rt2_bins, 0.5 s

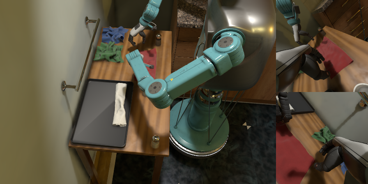R 477 -160 81, -17 -5 -98, 95 25 -18, 40, tips 15 19 125, 21 75 126, 4 74 126. L 436 49 76, -1 0 -100, -9 100 0, 40, tips 15 -19 124, 21 -75 126, 4 -75 125. Base. Camera 283 951 1107, 10 -58 -81, -98 -18 0

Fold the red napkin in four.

0 128 128 128 128 128 128 147 128 128 128 128 128 128 128 128 128 125 116 126 127 121 128 143 128 129 128 128 127 128 128 127 128 128 128 128
